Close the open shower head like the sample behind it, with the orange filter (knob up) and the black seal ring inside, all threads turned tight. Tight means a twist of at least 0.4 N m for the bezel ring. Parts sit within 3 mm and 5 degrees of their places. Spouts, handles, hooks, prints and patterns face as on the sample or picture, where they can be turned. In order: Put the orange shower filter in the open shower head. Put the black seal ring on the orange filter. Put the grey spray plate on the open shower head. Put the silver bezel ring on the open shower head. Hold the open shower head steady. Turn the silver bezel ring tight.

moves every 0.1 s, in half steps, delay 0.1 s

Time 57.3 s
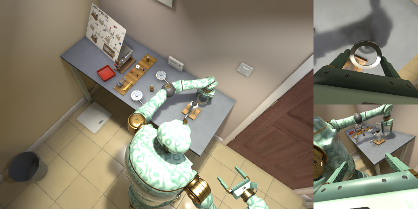C563 R596795298453535581588507547110e592838232 L590845441499600500593500463090e520794426

B491547500
B490551500
B489554500
B489556500
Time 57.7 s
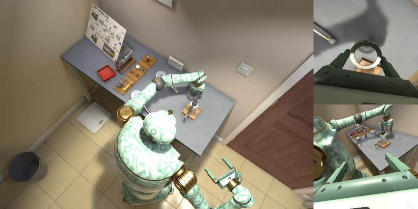C563 R579795310454535581588507547110e575838244 L573845454499600500593500463090e503794438

B489558500
B488559500
B488559500
B489557500
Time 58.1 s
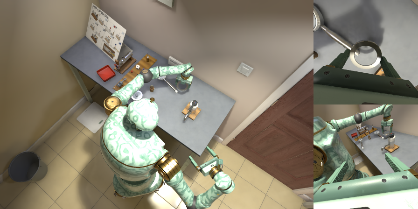C563 R558795326454535581588507547110e554838260 L552845469500600500593500463090e482794454

B489556500
B489554500
B490550500
B491546500
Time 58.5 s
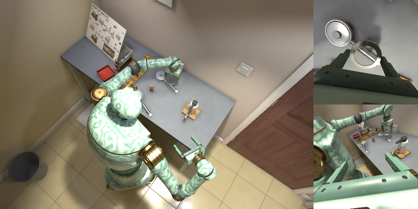C563 R538795342454536581588507547110e534838275 L532845485500600499593500463090e462794469

B492542500
B493536500
B494531500
B495525500
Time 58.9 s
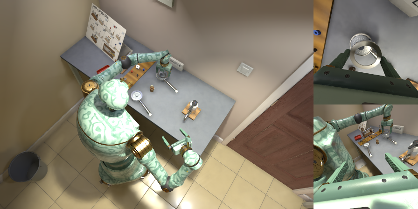C563 R523795353454536581588507547110e519838287 L517845496500600499593500463090e446794481

B496518500
B497511500
hold
hold
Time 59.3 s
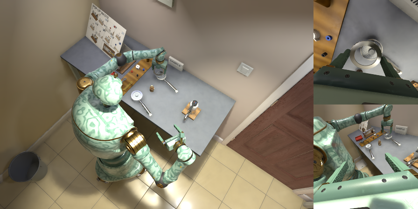C563 R516795358454536581588507547110e512838292 L509845501500600499593500463090e439794486

hold
hold
hold
hold
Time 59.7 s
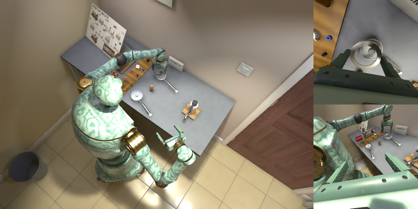C563 R516795358454535581588507547110e512838292 L510845501499600500593500463090e439794486

hold
R499502504500500500460
R500504512500500500460 L500498500502504500500
R504512529498500500460 L500498500502510498500
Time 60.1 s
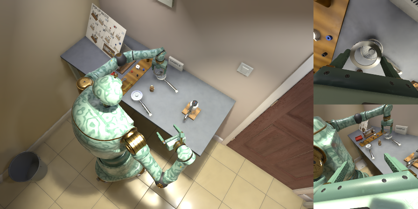C563 R516795359453536581588507547089e512839292 L510845501499600500593500462090e439794486

R509520550498500498472 L500496500500514498500
R512530572498498498500 L498492500498520500500
R516538589496498497500 L500488500500524502500
R517542595495498495500e531500537 L500494500500522500500
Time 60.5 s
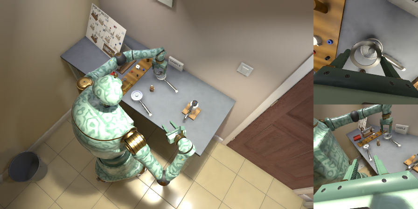C563 R518801372453537580587507548046e514839295 L510844501500600500587500451090e439793486

R517544597495498493500 L500500500500518500500
R517544599495500493500 L500506500500510500500
R519544598493500493500 L500504500500504500500
R519544598493498493500e537496566 L498502500
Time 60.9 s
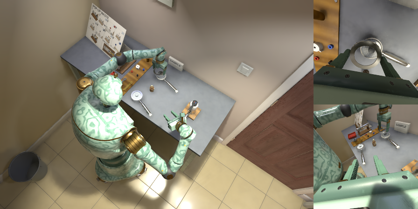C563 R521809391453542577586506550046e522838304 L510844501500600500581500442090e439792486

R519544599491496493500e534498575 L498500500
R517544599491496491500
R517546597491496491500
R519546598489496490500
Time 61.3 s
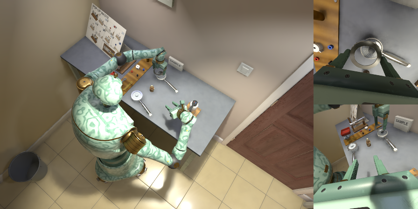C563 R526821415452551572585505553046e530837319 L510845501500600500581500441090e439793486

R519546598488496488500
R517546597488496488500e514484591
R517546595488494488500e507482594
R517548597488494486500
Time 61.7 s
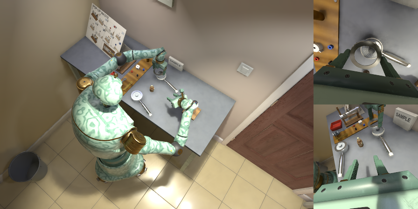C563 R530831437453561565583503556046e534833338 L510845501500600500581500441090e439793486

R517548595486494486500
R517550593484492486500
R516548587486492484500
R514542573488494484500
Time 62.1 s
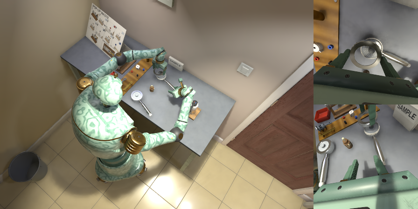C563 R534842458456572554579502561046e535825360 L510845501500600500581500441090e439793486

R511536552489496488500
R506524529493498491500
R502514512497498494500
hold
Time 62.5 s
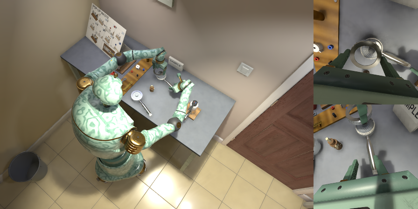C563 R536849467460578548577500564046e532817374 L510845501500600500581500441090e439793486

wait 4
R498498498
hold
hold
hold
R500500502 L502500498
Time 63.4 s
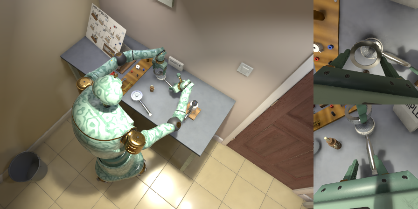C563 R536849467461579548577500564046e531817375 L510845501500600500581500441090e439793486

R501506506 L506504497
R504518515500498500500 L517510494
R507530523 L523518493
R503540525500498500500 L519524493500502500500
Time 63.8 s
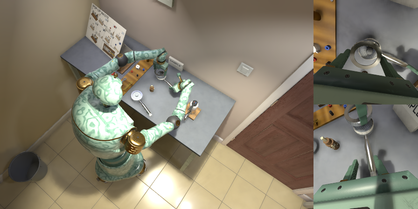C563 R537852470460579547576500565046e530816377 L513847501500600500581500441090e442793484

R497542522500498500500 L511526495
R492534515500498500500 L504524499500500498500
R493522507 L500520498
R495512503 L498516498
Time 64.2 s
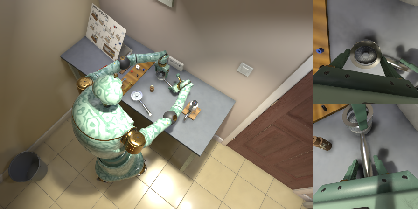C563 R536860474459578546575500566046e525814385 L515853500500600500581500441090e445796480

R498506502 L498514498
L500510500
L500504500
L500504500
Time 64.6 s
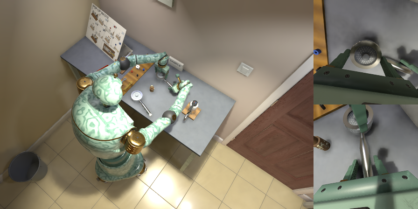C563 R536862475459578547575500566046e524814386 L515855500500600500581500441090e445797480

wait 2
R500500500500500500468 L500504500500498500511
L500504500500492500500
L500502500500470498500
L500498500500444498500
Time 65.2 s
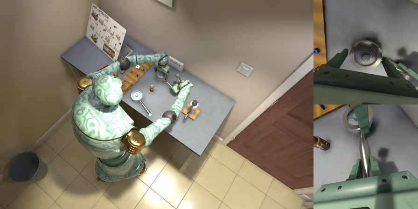C563 R536862475459578547575500566026e524814386 L515856500500600500584500446101e446798480

L500498500500420500500
L500498500500406500500
L500498500500402500500
L500498502500400500500
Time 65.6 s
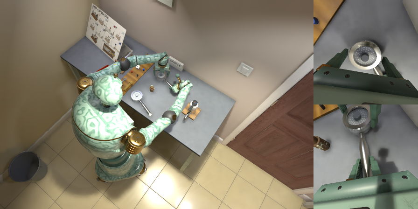C563 R536862475459579547575500566026e524814386 L515856500500600500600500496101e446799479

L500498500502398500500e500498500
L500498500502398500500
L500498502502400498500
L500498500500400500500e500494498
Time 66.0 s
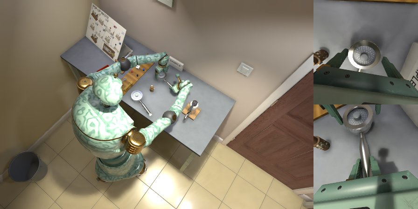C563 R536862475459579547575500566026e524815385 L515856501500600500567500574101e446799479

L498498500500400500500
L500498500502400500500
L500498500500400500500
L500498500500400498500
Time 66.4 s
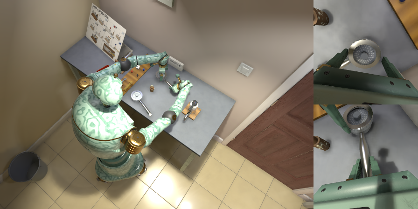C563 R536862475459579547575500566026e524815385 L515856501500600500497500600101e446799479

L500498500502410498500
L500498502500430500486
L500498500500462500500
L498498498500494500500
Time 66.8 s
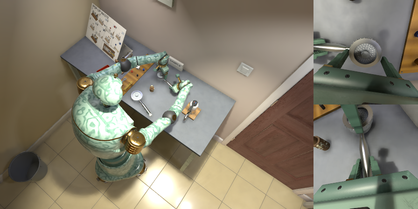C563 R536862475459579547576500566026e524815385 L516855501500600499441500581090e447800478

L498500500500530500500
L498500502500558500500
L498500502500582500496
L498500502500596500500
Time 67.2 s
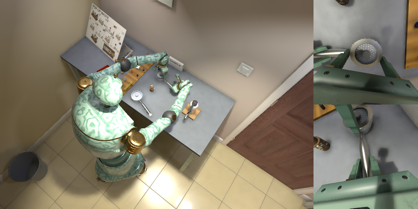C563 R536862475459579547576500566026e524815386 L516855500500600499466501594090e447800478

L497500504500602500500
L497500506500604500500
L495500505500604500500
L495502507500604500500
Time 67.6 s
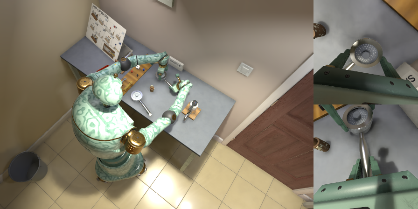C563 R536862475460579547576501565026e524815386 L516855500501600499541500591090e447798479

L497502508502602502500
L497502508502604502500
L497502508502604500500
L497502510502604500500
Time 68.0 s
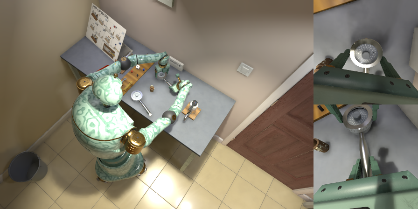C563 R536862476460578548577501564026e524815386 L516855500500600499593500537090e447796479

L497502510502604500500
L499502508502604500500
L499500508502602500500
L501502508502604500500e499502496
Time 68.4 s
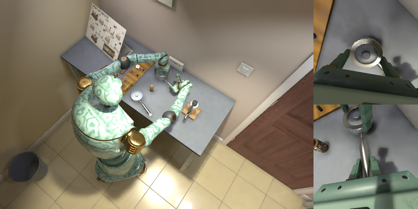C563 R537862476461578548578500563026e524815385 L515855500500600498592499461090e447795479

L501502506502604498500e500502498
L501502506502604498500
L501502504500604498500
L502502502500604498500
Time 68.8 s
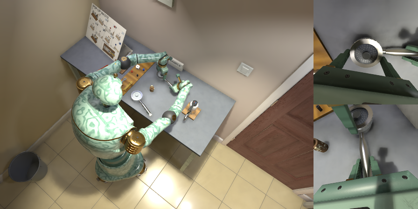C563 R537862475461578548578500563026e524815385 L515855501499600499547500412090e447794479

L502502500500604498500
L502502500498604500500
L502502498498604500500
L503502496498606500500
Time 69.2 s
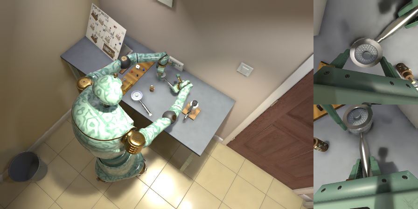C563 R537862475461579548577500563026e524815385 L515856501500600501462500407090e447793479

L503502496496606499500
L501502496496604499500
L499502496498604502500
L499502496498604502500
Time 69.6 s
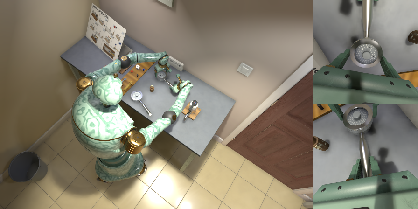C563 R537862475460579547577500564026e524814385 L516856501501600501408501461090e447792479

L499502496498604502500
L499502496498602502500
L498502498500590502500
L498502498500574502500
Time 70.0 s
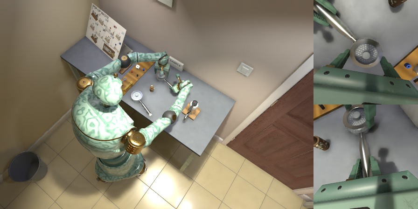C563 R537862475460579547576500565026e524814385 L516856501501600500407501536090e447791479

L496502499500548502500
L496502499500524502500
hold
hold
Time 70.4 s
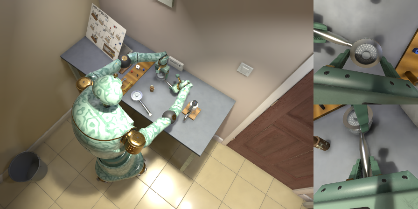C563 R536862475459579547576500566026e524814386 L516856501501600499421501562090e447790479

L498500500502498502511
L498500500502492502500
L498500498502468500500
L498500498500440500500
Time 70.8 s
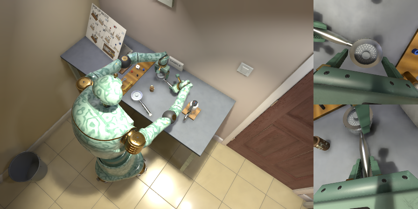C563 R536862475459579547575500566026e524814386 L516856501500600500418500557101e448790479

L498498500500416500500e498510502
L498498498502402500500
L498498498502394500500
L498498500500392500500
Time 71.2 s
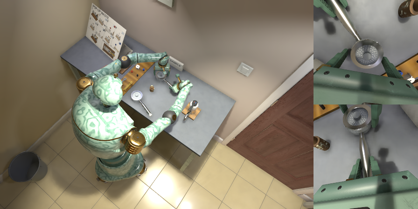C563 R536862475459579547575500566026e524814385 L515856501500600500400500504101e447792479

L498500498500392498500
L498500498502392498500
L498498500502392500500
L500498498500392500500
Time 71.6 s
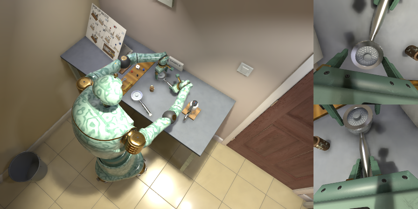C563 R536862475459579547575500566026e524814385 L515856501500600500437500422101e446792480

L500498498502394500500
L498498498502394500500
L498500498502392498500
L498500498500392498500
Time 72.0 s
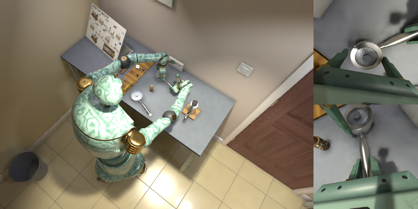C563 R536862475459579547575500566026e524814385 L515856500500600500504500400101e447793479

L498498500500392500500
L498498498500392500500
L500498498502392500500
L500498500502392500500e501514496
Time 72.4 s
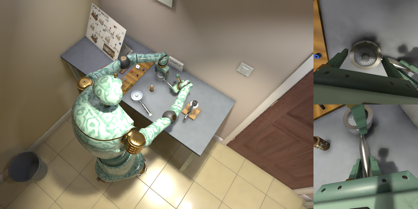C563 R536862475459579547575500566026e524814385 L515856500500600500576500435101e446794480

L498498498502392500500
L498500498502394500500
L498500498500394500500
L498500498500392498500
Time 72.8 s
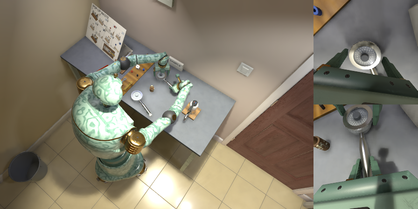C563 R536862475459579547575500566026e524814386 L515856500500600500598500522101e446797480

L498498500502392500500
L498498498502392500500
L501498496500392500500
L498498498500392498500
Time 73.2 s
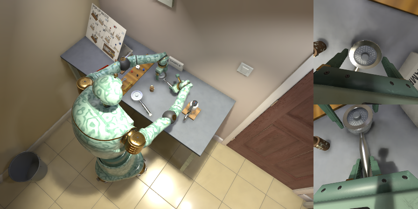C563 R536862475459579547575500566026e524814386 L515856500500600500550500587101e445798480

L498500498502394500500
L498500500502396500500
L500498498500406500500
L498498498500424498486
